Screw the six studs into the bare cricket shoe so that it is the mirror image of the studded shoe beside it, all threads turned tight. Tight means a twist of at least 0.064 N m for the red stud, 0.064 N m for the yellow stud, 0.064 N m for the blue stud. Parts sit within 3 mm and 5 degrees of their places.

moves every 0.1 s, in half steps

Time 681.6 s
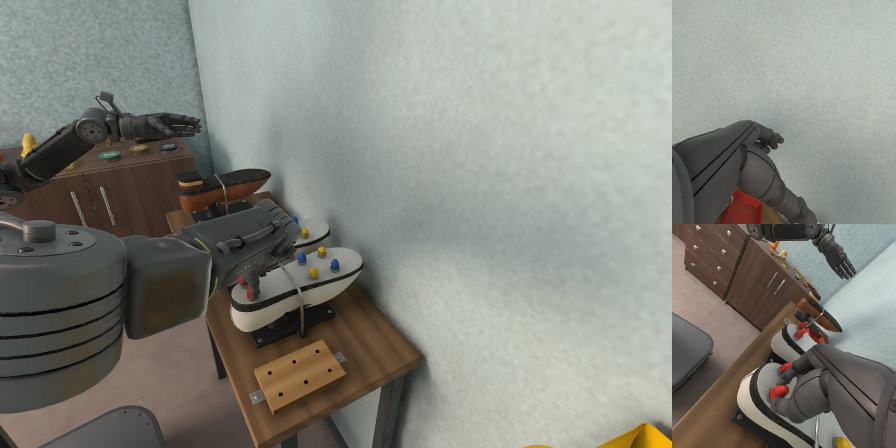C532 R467616375501600498454502589003t511528604i515551605m505537556r492534551l483533546e454545291 L409575476593509464464498407081t513510603i518411604m503411605r489410602l476412586e297608452

R494498500504632500500t505517494m500500498r500500498l500501498e464524443 Le502498500
R494498500504626498500
R496498500504626498500e489532483 Le498500500
R498498502504614496500t507516494m500501499r500501499l500501499
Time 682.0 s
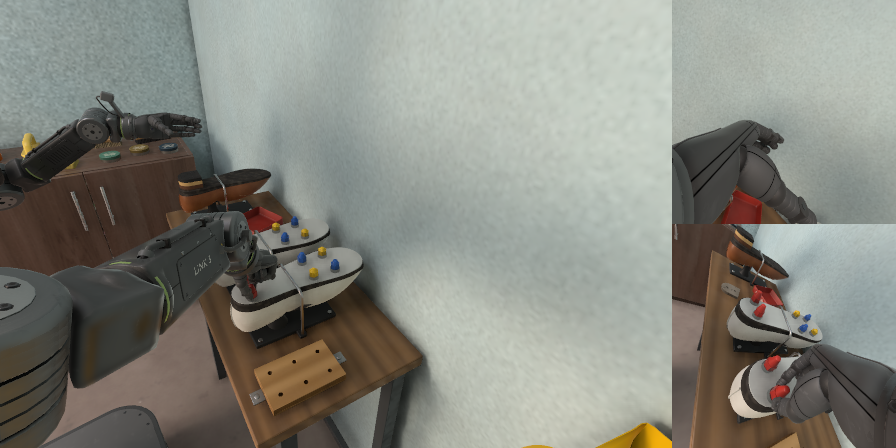C532 R467616375499600498532502595003t510529604i515552605m505537554r492534549l482534544e450549283 L409575475593509464464498407081t513510603i518411604m503411605r489410602l476412586e297608452

R498496502504600496500t506514495i501484494
R498496502504572496500t503506498i500493498
R498496502502544498500t499500500i500501500m500499501r500499501l500499501
R498498500500510498500t499499500
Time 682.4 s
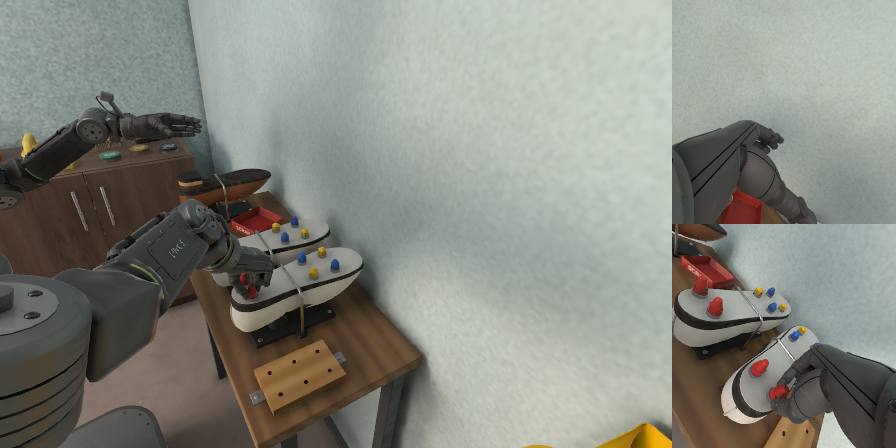C532 R467616375499600500569500572005t511528604i514552605m505538553r492534548l482534543e451551285 L409575475593509464464498407081t513510603i518411604m503411605r489410602l476412586e297608452

R498498500500480498500t500499500i501502500
R498500500498442500500t501498500i501502500
R498500498498408500500t501495500i501504500
R500500498500386500500t501495500i499504500m500500504r500500503l500500501
